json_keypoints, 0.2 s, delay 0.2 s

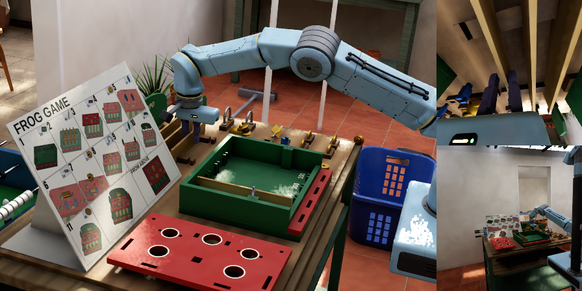R 738 36 49, 0 0 -100, 100 -1 0, 18. Camera 147 1438 730, 31 -85 -42, -93 -36 5
{"arm": {"points": [738.2, 36.4, 169.2, 718.8, 36.6, 49.3, 756.8, 36.3, 49.2]}}

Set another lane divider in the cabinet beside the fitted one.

{"arm": {"points": [738.1, 36.4, 169.4, 727.7, 36.5, 49.4, 747.7, 36.3, 49.4]}}
